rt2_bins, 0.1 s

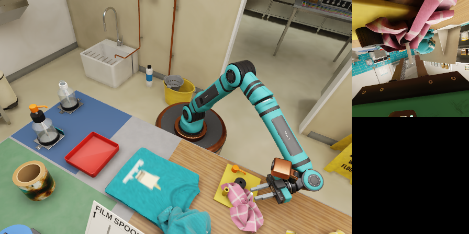R 737 371 105, 44 -86 -26, 89 46 0, 26. Base. Camera 1221 95 917, -69 -13 -71, -28 96 9

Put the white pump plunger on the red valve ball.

0 129 126 127 128 128 128 195 128 128 128
